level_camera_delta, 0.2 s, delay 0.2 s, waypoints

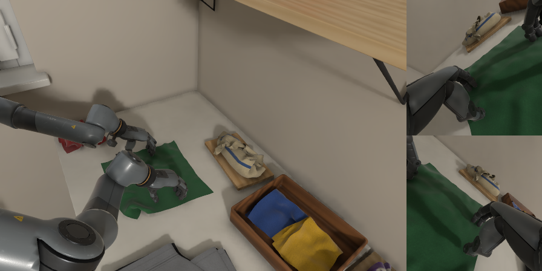R -97 716 564, 1 100 0, 88 -1 48, 54, tips 16 12 124, 27 82 125, 6 82 125, -16 82 121. L -208 717 745, 1 100 0, -87 1 -49, 53, tips 17 -12 124, 27 -81 124, 6 -82 124, -16 -82 121. Camera 740, 2 64 77, 100 -3 0

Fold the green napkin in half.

R500512500500499500499t500500500i500500500m500500500r501500500 L502510500500500501499t500500500i500500500m500500500r500500500
